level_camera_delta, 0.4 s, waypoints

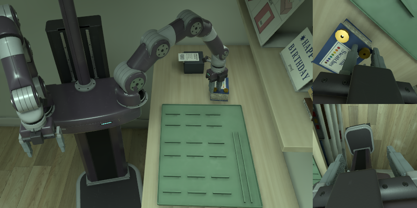R -382 813 655, 0 100 0, -98 0 -18, 94. L 267 1052 1219, 0 100 0, -90 -1 -43, 32. Base. Camera 1122, -2 69 73, 100 3 0

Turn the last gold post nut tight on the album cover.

R500500500500500500500 L500498501501390500500 B500500500
